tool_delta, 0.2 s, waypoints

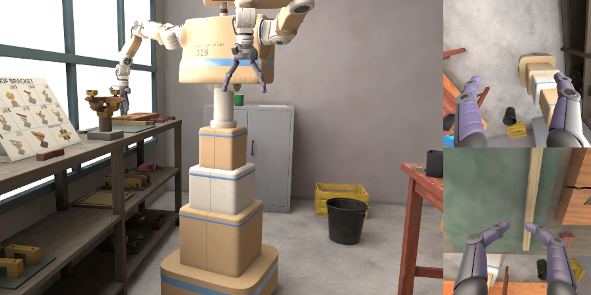R -570 161 2180, 0 100 -1, 17 1 98, 26, tips 0 -22 146, 0 21 146. L 77 12 1306, 0 100 0, -90 0 44, 126, tips 0 75 146, 0 -74 147. Base. Camera 1078, 0 17 99, 100 -1 0

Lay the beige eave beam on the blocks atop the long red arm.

R510527524499500500501t500500500i500501501 L500500500 B500500500
